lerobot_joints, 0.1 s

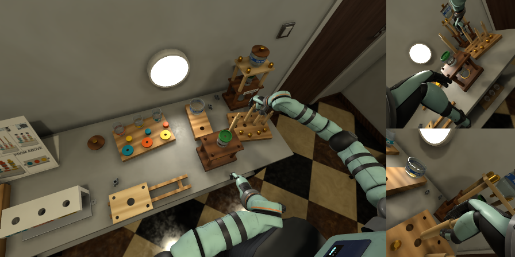R joints 54 51 -35 75 66 -82 63, 639 -347 203, 0 -1 -100, 97 -23 0, 14, tips 13 24 104, 20 50 105, 5 52 105. L joints 83 46 -71 135 84 -105 119, 375 29 273, 0 0 -100, -94 34 0, 77, tips 13 6 105, 20 -84 105, 5 -85 105. Torso joints 287. Base. Camera 390 287 965, 37 -34 -87, -58 -81 7
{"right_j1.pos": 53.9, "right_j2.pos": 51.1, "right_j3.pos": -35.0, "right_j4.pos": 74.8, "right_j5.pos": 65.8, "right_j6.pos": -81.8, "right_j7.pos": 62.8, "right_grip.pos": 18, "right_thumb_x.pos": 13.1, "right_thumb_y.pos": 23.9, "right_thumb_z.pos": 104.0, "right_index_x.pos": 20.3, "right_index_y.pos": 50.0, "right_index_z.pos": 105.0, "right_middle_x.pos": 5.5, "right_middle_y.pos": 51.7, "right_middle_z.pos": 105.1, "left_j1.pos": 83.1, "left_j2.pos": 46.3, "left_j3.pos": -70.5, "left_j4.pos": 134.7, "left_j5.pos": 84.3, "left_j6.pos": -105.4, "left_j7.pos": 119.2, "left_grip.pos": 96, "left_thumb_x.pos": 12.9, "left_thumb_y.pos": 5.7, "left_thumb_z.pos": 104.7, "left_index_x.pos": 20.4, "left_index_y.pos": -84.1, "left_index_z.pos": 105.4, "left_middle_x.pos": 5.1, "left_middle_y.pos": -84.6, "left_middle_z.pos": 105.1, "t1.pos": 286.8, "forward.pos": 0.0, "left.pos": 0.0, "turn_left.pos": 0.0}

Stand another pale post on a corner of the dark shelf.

{"right_j1.pos": 60.6, "right_j2.pos": 47.2, "right_j3.pos": -35.6, "right_j4.pos": 70.9, "right_j5.pos": 67.7, "right_j6.pos": -86.0, "right_j7.pos": 62.5, "right_grip.pos": 0, "right_thumb_x.pos": 14.0, "right_thumb_y.pos": 39.3, "right_thumb_z.pos": 99.3, "right_index_x.pos": 18.7, "right_index_y.pos": 42.7, "right_index_z.pos": 102.2, "right_middle_x.pos": 5.1, "right_middle_y.pos": 43.8, "right_middle_z.pos": 101.9, "left_j1.pos": 83.0, "left_j2.pos": 46.3, "left_j3.pos": -70.5, "left_j4.pos": 134.6, "left_j5.pos": 84.2, "left_j6.pos": -105.3, "left_j7.pos": 119.1, "left_grip.pos": 96, "left_thumb_x.pos": 12.9, "left_thumb_y.pos": 4.9, "left_thumb_z.pos": 104.7, "left_index_x.pos": 20.3, "left_index_y.pos": -83.6, "left_index_z.pos": 105.4, "left_middle_x.pos": 5.1, "left_middle_y.pos": -84.7, "left_middle_z.pos": 105.1, "t1.pos": 286.7, "forward.pos": 0.0, "left.pos": 0.0, "turn_left.pos": 0.0}
